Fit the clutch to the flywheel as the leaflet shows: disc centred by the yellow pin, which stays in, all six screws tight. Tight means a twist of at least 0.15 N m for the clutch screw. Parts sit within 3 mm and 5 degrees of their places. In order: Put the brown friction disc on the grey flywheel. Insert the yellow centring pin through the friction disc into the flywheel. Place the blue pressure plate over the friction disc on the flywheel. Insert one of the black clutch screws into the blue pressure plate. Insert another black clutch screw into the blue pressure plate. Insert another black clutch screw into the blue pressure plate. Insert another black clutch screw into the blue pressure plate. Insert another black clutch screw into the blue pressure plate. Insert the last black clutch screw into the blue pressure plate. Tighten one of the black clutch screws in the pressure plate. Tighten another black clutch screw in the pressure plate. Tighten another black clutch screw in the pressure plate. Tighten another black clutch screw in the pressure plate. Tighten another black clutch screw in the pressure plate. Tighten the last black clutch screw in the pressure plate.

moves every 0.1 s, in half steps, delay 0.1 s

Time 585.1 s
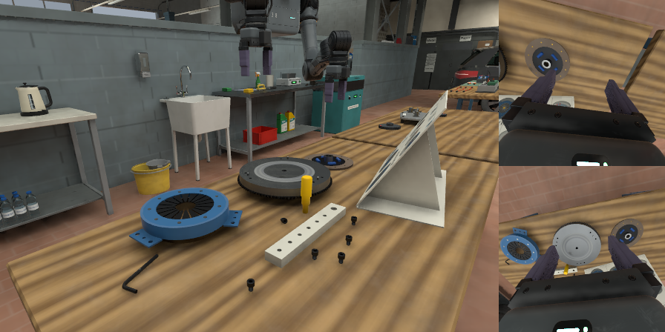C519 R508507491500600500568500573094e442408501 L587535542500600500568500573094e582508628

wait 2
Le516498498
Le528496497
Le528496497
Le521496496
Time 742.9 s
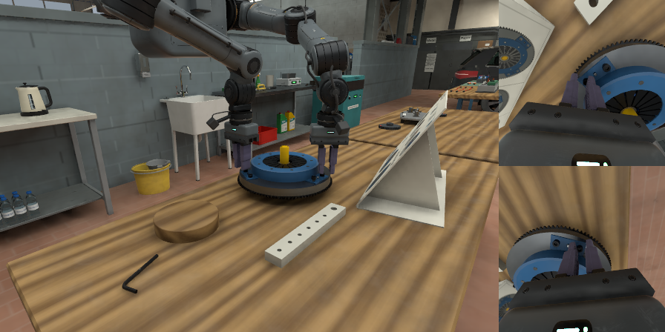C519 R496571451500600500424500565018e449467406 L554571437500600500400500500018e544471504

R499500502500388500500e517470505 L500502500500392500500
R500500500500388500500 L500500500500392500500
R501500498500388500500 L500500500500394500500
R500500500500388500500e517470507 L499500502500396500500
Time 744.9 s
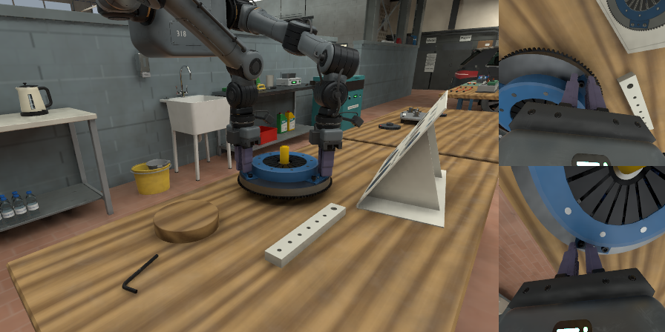C519 R497573450500600500566500425018e456457409 L554573439500600500507500400018e544480507

hold
hold
R500500500500500500482 L500500500500500500482
hold
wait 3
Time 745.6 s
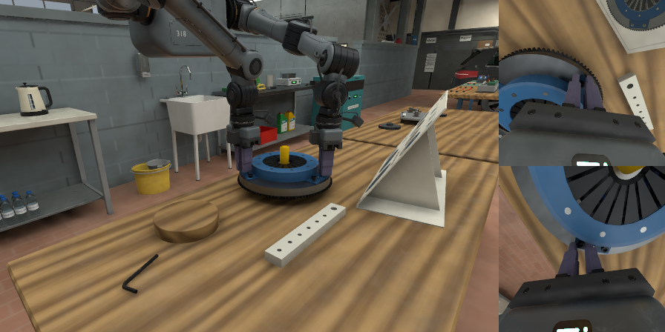C519 R497573450500600500566500424017e456457409 L554573439500600500507500400012e544480507

hold
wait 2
R499500502500540500500 L499500497500540500500
R498500504500582500500 L498500495500582500500
R498500506500596500500 L498500495500596500500
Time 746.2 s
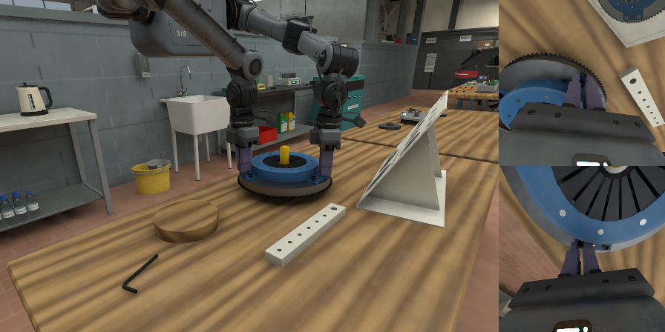C519 R497573450500600500548500412011e455458409 L554573438500600500486500401012e544479506

R499500506500588500500 L498500495500590500500
R500500504500556500500 L499500497500556500500
hold
hold
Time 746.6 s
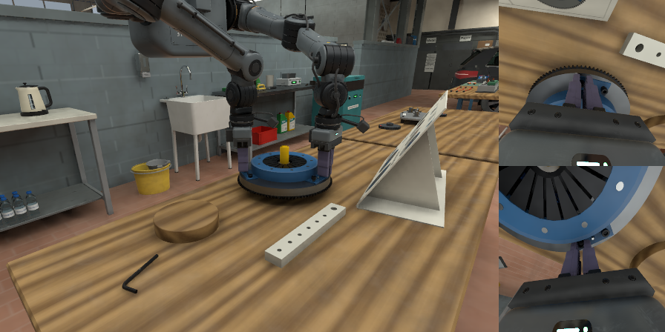C519 R496573451500600500499500400011e452463408 L553573438500600500439500421010e542477504

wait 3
L502500501
hold
hold
R501500503500534500500 L501500498500534500500
R500500504500568500500 L499500497500566500500
R502500505500576500500 L499500497500576500500
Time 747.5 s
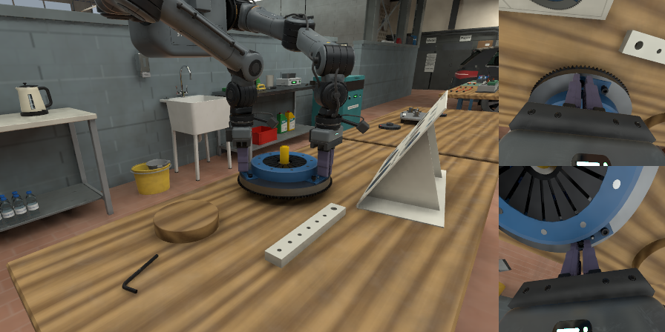C519 R496573451500600500489500401011e452464408 L553573437500600500431500428010e542477504

R502500505500570500500 L498500499500572500500
R501500503501544498500 L498500499500544500500
hold
R502500501500502500500 L502500501500504500500
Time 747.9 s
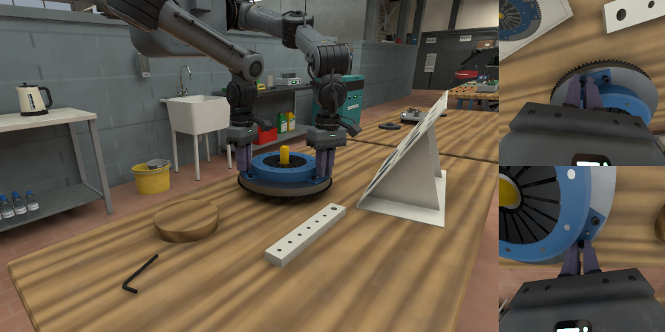C519 R497573452500600500446500416012e450468407 L552573437500600500406500465012e542475503

hold
hold
R502500501500500500514 L502500501500500500514
R502500501500500500505 L502500501500500500505
hold
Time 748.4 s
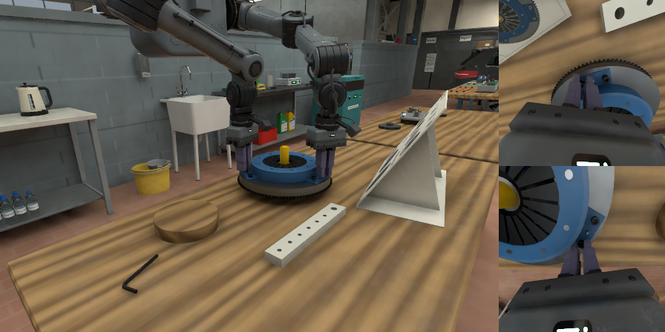C519 R497573452500600500444500417012e450469407 L552573437500600500405500468012e541475503

hold
R498502499
hold
hold
